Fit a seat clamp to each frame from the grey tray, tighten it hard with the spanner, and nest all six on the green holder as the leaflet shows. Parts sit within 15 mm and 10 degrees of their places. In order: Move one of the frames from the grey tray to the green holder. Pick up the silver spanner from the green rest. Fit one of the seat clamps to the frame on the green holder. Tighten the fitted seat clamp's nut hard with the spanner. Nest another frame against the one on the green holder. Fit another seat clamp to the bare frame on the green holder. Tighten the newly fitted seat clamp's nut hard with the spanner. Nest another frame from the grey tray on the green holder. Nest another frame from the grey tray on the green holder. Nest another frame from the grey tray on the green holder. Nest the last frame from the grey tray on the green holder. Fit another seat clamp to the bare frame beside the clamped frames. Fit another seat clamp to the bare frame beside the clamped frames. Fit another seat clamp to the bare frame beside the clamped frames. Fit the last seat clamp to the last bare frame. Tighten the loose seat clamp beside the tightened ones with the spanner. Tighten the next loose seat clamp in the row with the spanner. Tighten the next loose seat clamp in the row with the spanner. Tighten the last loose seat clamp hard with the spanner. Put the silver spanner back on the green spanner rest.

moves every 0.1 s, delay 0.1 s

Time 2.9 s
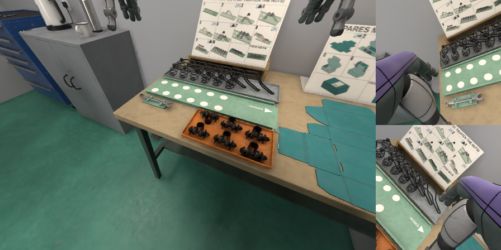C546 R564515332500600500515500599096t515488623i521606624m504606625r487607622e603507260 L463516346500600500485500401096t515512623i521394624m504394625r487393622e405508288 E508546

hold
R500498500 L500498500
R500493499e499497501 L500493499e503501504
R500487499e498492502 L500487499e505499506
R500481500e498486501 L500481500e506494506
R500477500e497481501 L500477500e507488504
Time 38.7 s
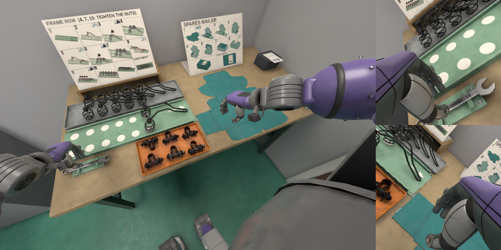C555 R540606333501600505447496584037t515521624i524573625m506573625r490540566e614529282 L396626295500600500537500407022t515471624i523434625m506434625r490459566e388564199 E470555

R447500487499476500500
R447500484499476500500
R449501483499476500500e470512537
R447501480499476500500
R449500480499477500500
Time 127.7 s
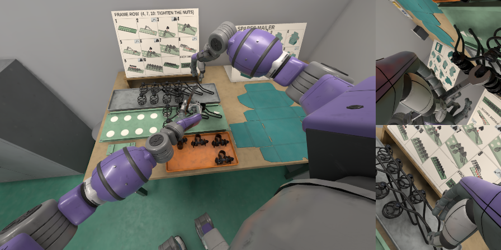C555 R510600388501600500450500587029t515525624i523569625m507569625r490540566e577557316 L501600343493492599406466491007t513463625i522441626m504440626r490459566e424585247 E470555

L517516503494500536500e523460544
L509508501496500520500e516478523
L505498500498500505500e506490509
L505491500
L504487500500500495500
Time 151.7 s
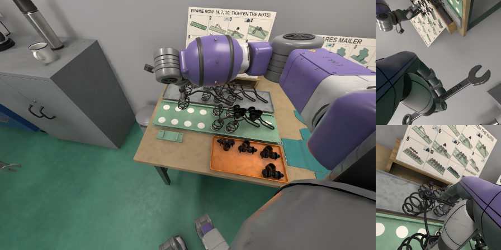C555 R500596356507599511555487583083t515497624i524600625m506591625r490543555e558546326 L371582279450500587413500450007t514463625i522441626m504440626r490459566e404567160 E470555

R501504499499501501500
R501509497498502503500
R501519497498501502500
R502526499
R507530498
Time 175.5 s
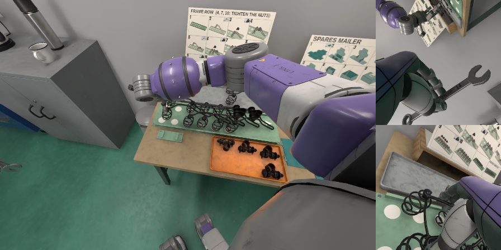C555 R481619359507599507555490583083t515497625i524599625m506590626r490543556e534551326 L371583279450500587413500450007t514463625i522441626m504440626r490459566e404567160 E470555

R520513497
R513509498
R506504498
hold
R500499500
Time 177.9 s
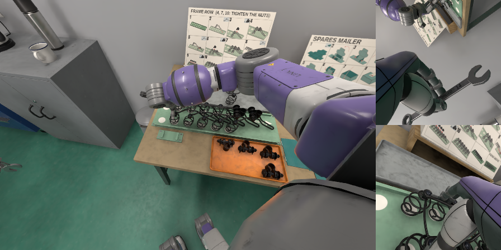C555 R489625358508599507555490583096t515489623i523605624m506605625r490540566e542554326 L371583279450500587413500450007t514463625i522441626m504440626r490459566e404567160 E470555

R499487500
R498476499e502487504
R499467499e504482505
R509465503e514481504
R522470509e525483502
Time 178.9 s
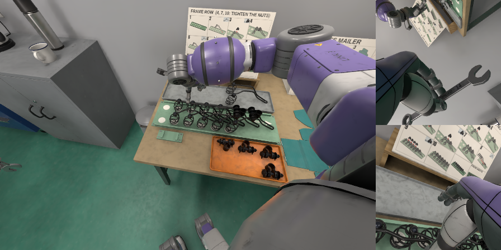C555 R509606366507599507555490583096t515489623i523605624m506605625r490540566e561542326 L371583279450500587413500450007t514463625i522441626m504440626r490459566e404567160 E470555

R550499522e539493486
R548500521501500500500e535494485
R549500521e533494484
R549501521501500500500e530495484
R549502521e527496484
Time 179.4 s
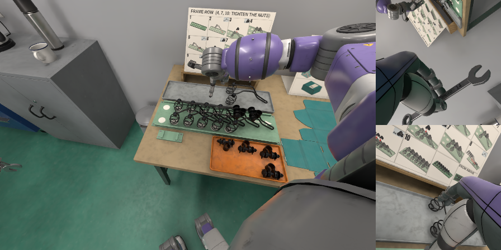C555 R532606377507599509555489583096t515489623i523605624m506605625r490540566e580539319 L371583279450500587413500450007t514463625i522441626m504440626r490459566e404567160 E470555

R549503522501500501500e524496484
R547505520
R544509519501500500500
R537511516
R523512510
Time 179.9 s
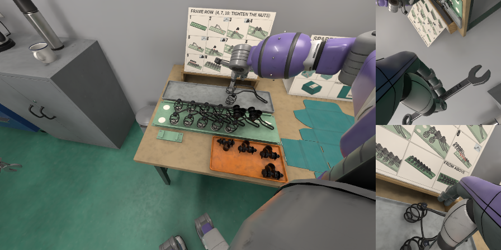C555 R557609387506599509555489583096t515489623i523605624m506605625r490540566e591538312 L371583279450500587413500450007t514463625i522441626m504440626r490459566e404567160 E470555

R511511505501500500500
R503507501
hold
hold
hold
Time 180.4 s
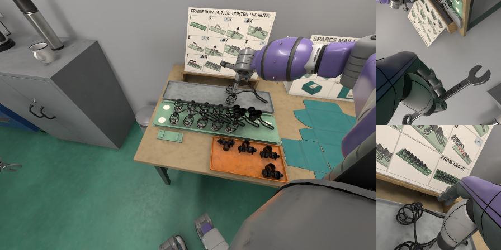C555 R564613390507599510555488583096t515489623i523605624m506605625r490540566e592539311 L371583279450500587413500450007t514463625i522441626m504440626r490459566e404567160 E470555

R501506501
R501512501
R502521502
R502525503
R502522502
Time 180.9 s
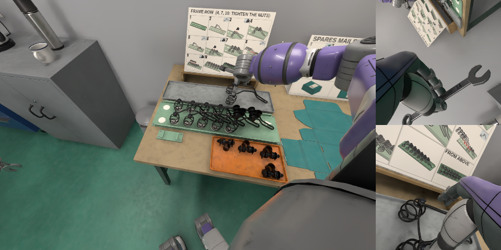C555 R564619391507599510555488583096t515489623i523605624m506605625r490540566e591540312 L371583279450500587413500450007t514463625i522441626m504440626r490459566e404567160 E470555

R500516501
R500508501
hold
hold
R501500500i500494501m500497500
Ri500492501m500491500
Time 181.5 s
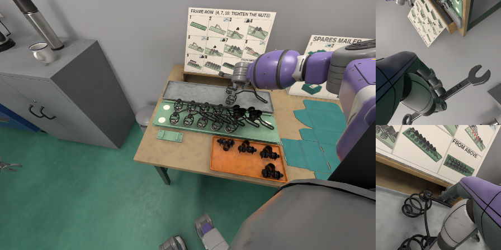C555 R564625391507599510555488583096t515488623i523605624m506605625r490540566e588543313 L371583279450500587413500450007t514463625i522441626m504440626r490459566e404567160 E470555

Ri500493501m500488500
R500500500t500510503m500496501
Rt500532505i500486503m500490501r500500497
Rt501553501i499475503m500482499
Rt502556497i498468502m500477497r500500497
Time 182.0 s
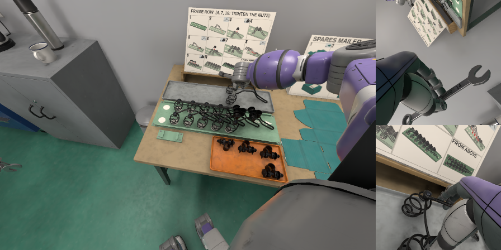C555 R565625391507599510555488583091t515492624i524601625m506595626r490540566e588543313 L371583279450500587413500450007t514463625i522441626m504440626r490459566e404567160 E470555

Rt503555495i498463500m500474496r500500497
Ri498462499r500500497
Rr500500497
Rt503555495m499478497r500500497
hold
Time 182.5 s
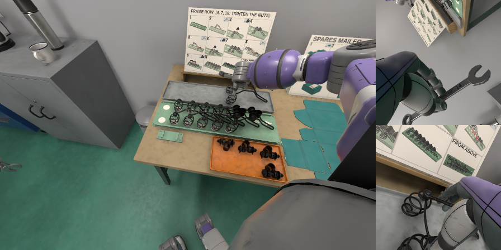C555 R565625391506599510555489583083t515496625i524599625m507590625r490540560e588543313 L371583279450500587413500450007t514463625i522441626m504440626r490459566e404567160 E470555

Rt504556495i497466500m499480497r500501497
hold
hold
Ri498465500m500481497r500501499
R501500501
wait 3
R500494500
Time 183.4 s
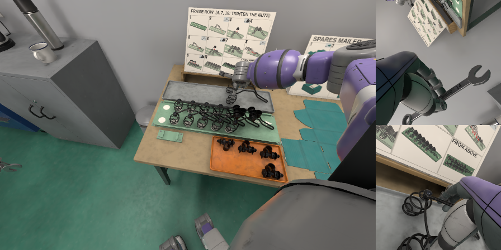C555 R565625391506599510555489583083t515496625i523599625m506590625r490542556e588543313 L371583279450500587413500450007t514463625i522441626m504440626r490459566e404567160 E470555

R500486500
R500472501e508487496
R500459500e511483494
R500448500
R499446499t504554495r500501500
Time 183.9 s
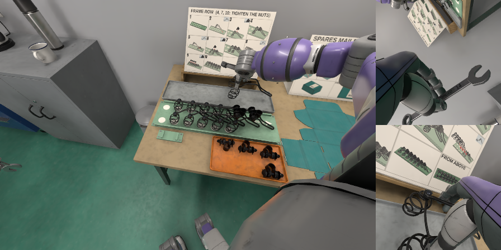C555 R565614391506599510555488583083t515496625i523599625m506590625r490542556e591539311 L371583279450500587413500450007t514463625i522441626m504440626r490459566e404567160 E470555

R492448498
R482456496
R465472493
R452489490e480498517
R445498488e474499520
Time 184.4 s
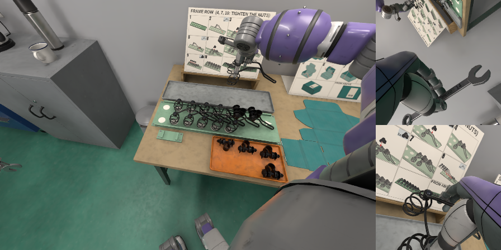C555 R555591389506599510555488583083t515496625i523599625m506589625r490543556e593534310 L371583279450500587413500450007t514463625i522441626m504440626r490459566e404567160 E470555

R444499488e470501521
R445499487e467502521
R447500487e466502519
R446499488e463502518
R445499488t503553496i498464500m500482498e459502517
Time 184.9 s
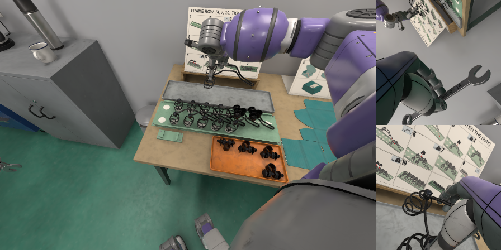C555 R526591383506599510555488583083t515496625i523599625m506589625r490543556e578534321 L371583279450500587413500450007t514463625i522441626m504440626r490459566e404567160 E470555

R446500487e457503515
R446498488e456503512
R445500487500499500500e453503510
R445499487e451503508
R445499487e450503505
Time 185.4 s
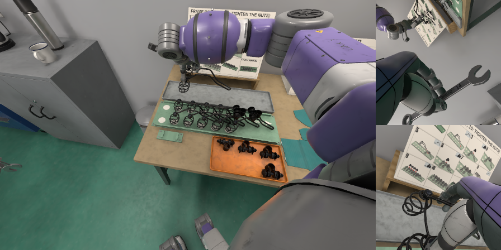C555 R501591377506599510555488583083t515496625i523599625m506589625r490543556e555536328 L371583279450500587413500450007t514463625i522441626m504440626r490459566e404567160 E470555

R446498488e449503501
R446498488e448502497
R446499488e447502493
R446500487e446502490
R446500487e446502485
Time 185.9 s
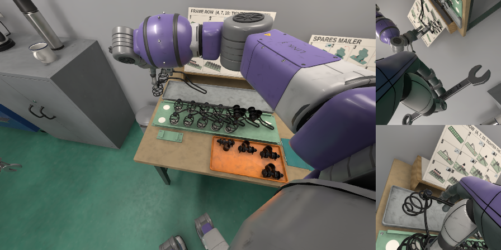C555 R469591370507599510554488583083t515496625i523599625m506589625r490543556e529537328 L371583279450500587413500450007t514463625i522441626m504440626r490459566e404567160 E470555

R454504489e452504483
R462507491e460505483
R478513494t502552496e475507488
R491513498
hold
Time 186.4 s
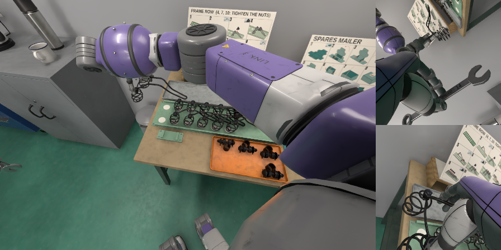C555 R450595365507599510554488583083t515496625i523599625m506589625r490543556e506540320 L371583279450500587413500450007t514463625i522441626m504440626r490459566e405567160 E470555

R501503500
hold
hold
hold
R499503499499501501500
R497509499497502502500
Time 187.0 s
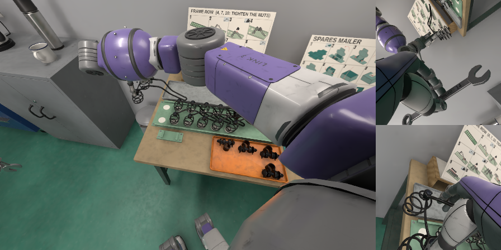C555 R450597366506599510554488583083t515496625i523599625m506589625r490543556e506541319 L371583279450500587413500450007t514463625i522441626m504440626r490459566e404567160 E470555

R498519499
R501526500
R507529499
R513528497
R520524496
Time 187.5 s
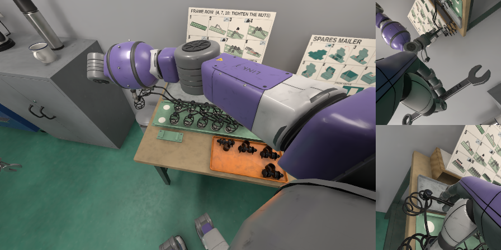C555 R450606365505600507556491582083t515496625i523599625m506589625r490543556e505547318 L371583279450500587413500450007t514463625i522441626m504440626r490459566e404567160 E470555

R526520496e525508510
R528517496e527505510
R528516495e527506509
R527516494e526508507
R526515495e524507506
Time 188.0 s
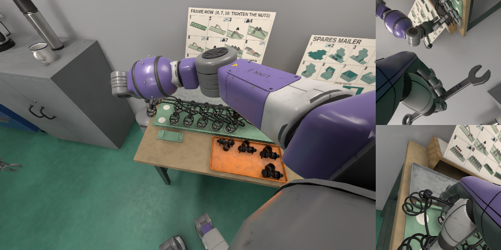C555 R463619363504600508556491583083t515496625i523599625m506589625r490543556e517552322 L371583279450500587413500450007t514463625i522441626m504440626r490459566e404567160 E470555

R520512496
R513509498
R506504499t503551496i498463499
hold
hold
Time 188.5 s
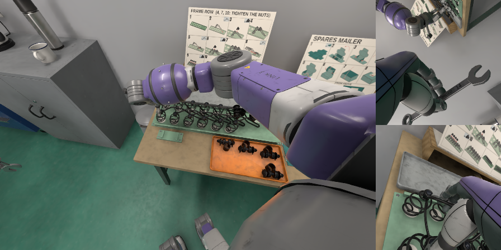C555 R472624361505600508556491582083t515496625i523599625m506589625r490543556e526554324 L371583279450500587413500450007t514463625i522441626m504440626r490459566e404567160 E470555

hold
Rt503550497i498465499m500484499
hold
R499499500t503548498i498466500m500485499
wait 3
Rt501524502i499483502m500492500
Rt500499500i500499500m500499500
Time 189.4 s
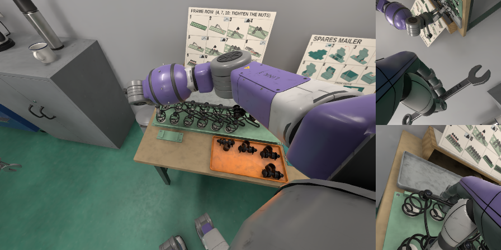C555 R472625361505600507556491582083t515496625i523598625m506589626r490543556e526554324 L371583279450500587413500450007t514463625i522441626m504440626r490459566e404567160 E470555

Ri500501500m500501500
Rt500499500i500502500m500501500
Ri500502500m500502500
Rt500501500i500502500m500502500
Rt500499499i500503500m500512499r500498504
R500500500t501497499i500504500m500516499r500499505
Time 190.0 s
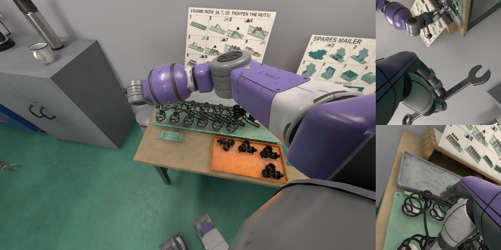C555 R472624361505600507556491583092t515491624i523602624m506593626r490543556e526554324 L371583279450500587413500450007t514463625i522441626m504440626r490459566e404567160 E470555

Rr500499505
Rm500504500r500499505
Ri500499500m500499500r500499505
Rt500501500m500498500r500499504
hold
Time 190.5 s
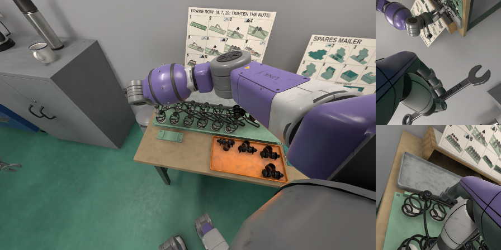C555 R472624361505600508556491582096t515487623i523605624m506607625r490541564e526554324 L371583279450500587413500450007t514463625i522441626m504440626r490459566e404567160 E470555

hold
hold
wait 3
R500497499
R500493499
R499485499
